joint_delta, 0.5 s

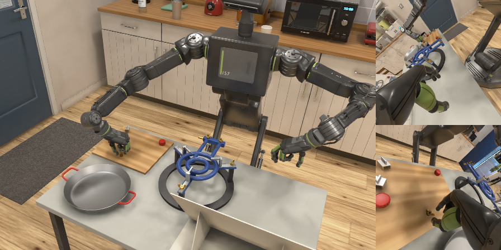R joints 61 40 -58 38 94 -105 -132, 477 -386 45, 0 0 -100, -60 80 0, 10, tips 15 29 125, 15 65 126, 7 44 74, -10 41 66, -22 39 59. L joints 64 72 -69 100 117 -75 -68, 396 299 165, -5 -1 -100, -1 100 -1, 66, tips 15 -6 124, 23 -87 125, 6 -87 125, -10 -40 66, -22 -39 60. Torso joints 416. Base. Camera 1446 280 967, -78 -29 -56, -37 93 3

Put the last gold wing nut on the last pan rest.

R496483499462494508475497t500502500i500498500m499500500r500500500l500500500 L500500500500500500500501t500500500i500500500m500499500r500500500l501500500 B500500500
